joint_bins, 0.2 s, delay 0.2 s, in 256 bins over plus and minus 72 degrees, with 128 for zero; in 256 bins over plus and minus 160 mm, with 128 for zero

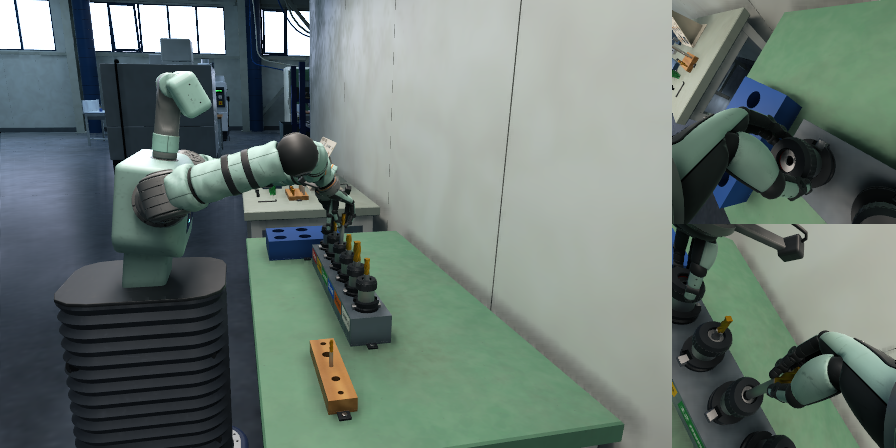R joints 113 43 -92 102 89 -70 93, 529 13 208, 0 0 -100, 94 34 0, 4, tips 12 31 104, 20 47 105, 5 48 105. L joints 74 50 -54 98 126 -151 -168, 528 206 141, -6 -24 -97, -26 -93 25, 45, tips 12 -9 105, 21 -66 105, 5 -67 105. Torso joints 223. Camera 239 -1313 576, 19 95 -26, 98 -20 1

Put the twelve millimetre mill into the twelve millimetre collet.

128 128 128 128 127 128 128 0 128 128 128 128 128 128 128 128 128 128 128 128 128 128 128 128 95 128 128 128 128 128 128 128 128 128 128
